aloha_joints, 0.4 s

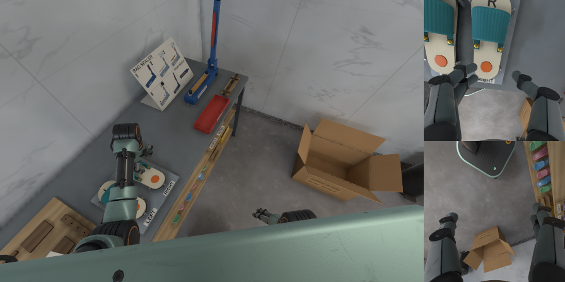R joints -51 0 135 0 -80 -32, 164 -238 956, 6 0 -100, 85 53 5, 126, tips 0 -75 146, 12 74 147, -12 74 147. L joints 13 -2 88 -6 -99 151, 495 242 973, 4 7 -100, 88 -48 0, 60, tips 0 40 146, 12 -37 147, -12 -37 147. Torso joints 930. Base. Camera 120 -9 1678, 54 -7 -84, -13 -99 0
[0.226, -0.030, 1.540, -0.098, -1.728, 2.633, 0.48, 0.000, 0.040, 0.146, 0.012, -0.037, 0.147, -0.012, -0.037, 0.147, -0.892, 0.005, 2.351, 0.004, -1.398, -0.556, 1.00, 0.000, -0.075, 0.146, 0.012, 0.074, 0.147, -0.012, 0.074, 0.147, 0.930, 0.000, 0.000, 0.000]

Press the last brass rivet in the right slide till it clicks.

[0.219, -0.061, 1.576, -0.145, -1.755, 2.617, 0.48, 0.000, 0.040, 0.145, 0.012, -0.038, 0.147, -0.012, -0.038, 0.147, -0.891, 0.005, 2.350, 0.004, -1.397, -0.556, 1.00, 0.000, -0.075, 0.146, 0.012, 0.074, 0.147, -0.012, 0.074, 0.147, 0.930, 0.000, 0.000, 0.000]
